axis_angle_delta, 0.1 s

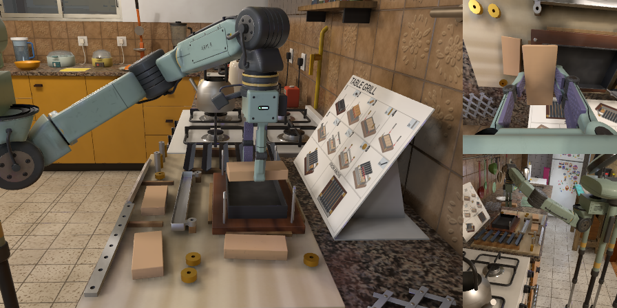R 701 -233 140, 0 0 -100, 16 99 0, 49. Base. Camera 481 -860 401, 25 91 -34, 97 -26 1

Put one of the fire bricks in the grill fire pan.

position: 1.3 3.7 -2.6; rotation: -0.05 0.09 -0.99 3.0; gripper: 4.0
base: 0.0 0.0 0.0
